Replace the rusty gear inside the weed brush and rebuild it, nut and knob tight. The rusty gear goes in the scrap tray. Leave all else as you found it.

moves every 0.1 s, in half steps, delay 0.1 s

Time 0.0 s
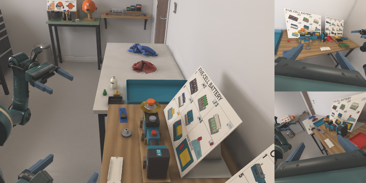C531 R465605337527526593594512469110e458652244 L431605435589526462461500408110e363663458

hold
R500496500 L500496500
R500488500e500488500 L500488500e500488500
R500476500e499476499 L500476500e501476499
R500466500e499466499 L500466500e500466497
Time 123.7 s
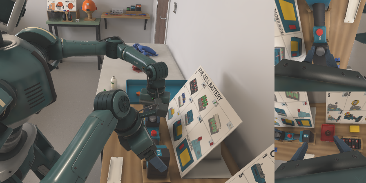C531 R517611354551584517531500405088e458585279 L521636422500600500400500498035e477582483

L500500500500380500500
L500500500500380500500
L500500500500380500500
L500500500500382500500
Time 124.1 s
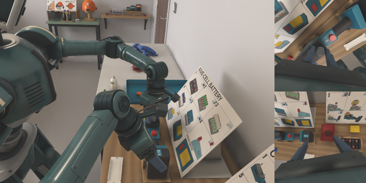C531 R517611354551584517531500405088e458585279 L521636422500600500439499421035e477582483

L500500500500382500500
L500500500500380500500
L500500500501380501500
L500500500501380501500
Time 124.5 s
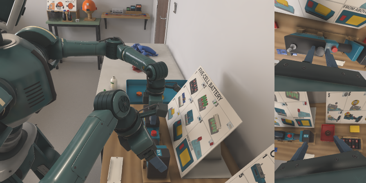C531 R517611354551584517531500405088e458585279 L521636422500600499523499403035e477583482

L500500500500382500500
L500500500500380500500
L500500500500380500500
L499500499500380500500
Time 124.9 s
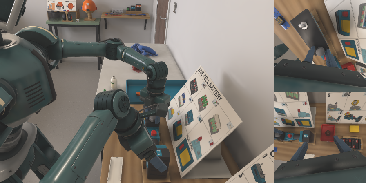C531 R517611354551584517531500405088e458585279 L521636422500600500590500457035e477585482

L500500500500382500500e500498503
L500500500500408500465
L500498500501454501500
L500498500
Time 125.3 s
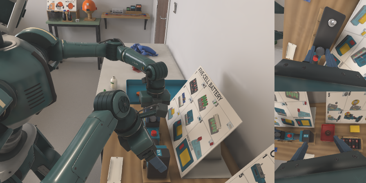C531 R517611354551585517531500405088e458586279 L521636422500600500596500528029e477584482

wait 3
L500500500500500500500
hold
hold
L500500500500550500500
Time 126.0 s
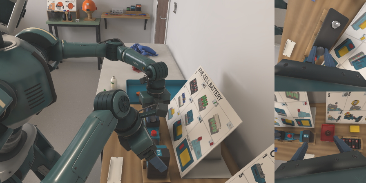C531 R517611354551584517531500405088e458586279 L521636422500600500595500530026e477584482

L500500500500598500500
L500500500500618500500
L500500500500620500500
L500500500500620500500
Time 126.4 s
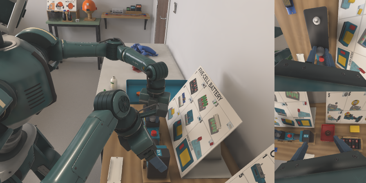C531 R517611354551584517531500405088e458586279 L521636422500600500588500452026e477584482

L500500500500620500500
L500500500500620500500
L500500500500620500500
L500500500499620501500
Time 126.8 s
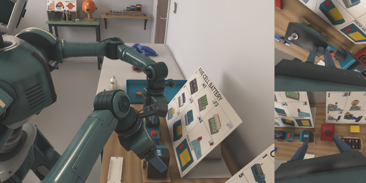C531 R517611354551584517531500405088e458586279 L521636422500600500518500402026e477583482

L500500500499620501500
L499500501500620500500
L499500501500620500500
L499500501500620500500
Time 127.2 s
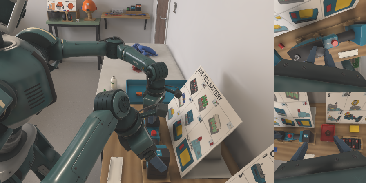C531 R517611354551584517531500405088e458586279 L521636422500600500435500424026e477582482

L499500501499620501500
L499500501499620501500
L499500501500620500500
L499500501500620500500
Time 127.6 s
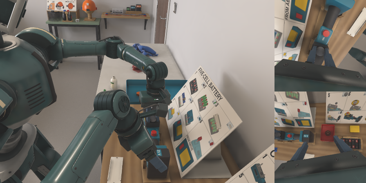C531 R517611354551584517531500405088e458586279 L521636422500600500400500503026e477582483

L499500501500620500500
L500500500500622500500
L500502500500624500500
L499502499501622501500
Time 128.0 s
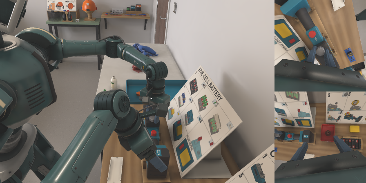C531 R517611354551584517531500405088e458586279 L521636422500600500439501579026e477581483

L500502500501622501500
L500502500500626500500
L500500500500616500500
L497500500500572500500
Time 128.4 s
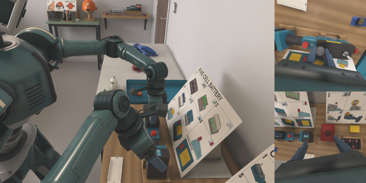C531 R517611354551584517531500405088e458586279 L521636422500600500520500598027e477581482

L499500501500530500500
hold
hold
L499500501500522500500
